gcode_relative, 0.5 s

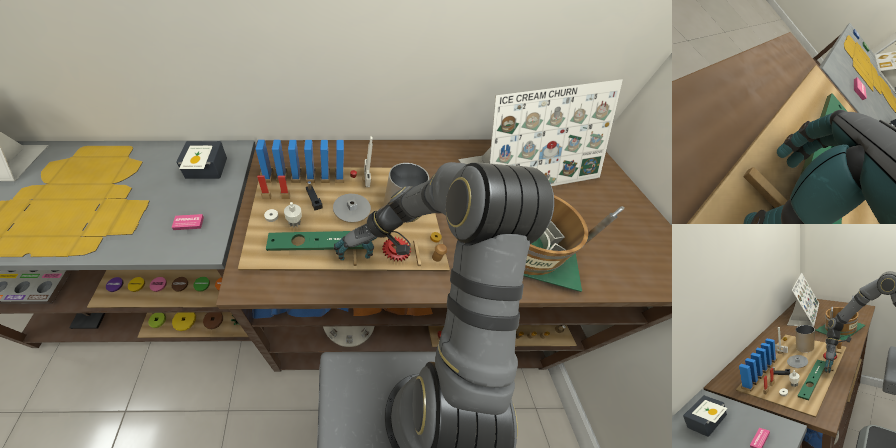R 432 108 871, 0 0 -100, -1 100 0, 54, tips 12 6 104, 18 72 105, 4 73 105. Base. Head 0 52. Camera 15 159 1542, 61 0 -79, 0 -100 0

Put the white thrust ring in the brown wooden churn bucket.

G91 G1 X36.0 Y61.1 Z78.2 A-0.2 B0.1 C-12.3 S53.8
